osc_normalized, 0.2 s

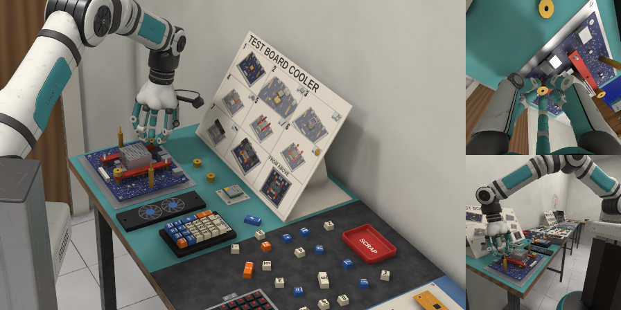R 642 -200 57, -17 13 -98, -42 89 19, 24, tips 0 -20 146, 18 -5 146, 10 17 147, -13 16 147, -19 -5 146. Base. Camera -953 -410 1085, 83 1 -56, 3 -100 4

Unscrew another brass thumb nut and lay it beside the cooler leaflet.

[-0.002, 0.000, -0.001, -0.102, 0.080, -0.599, 0.67, 0.000, 0.000, 0.000, 0.010, -0.003, 0.000, 0.000, 0.000, 0.000, 0.000, 0.000, 0.000, 0.000, 0.000, 0.000, 0.000, 0.000, 0.000]
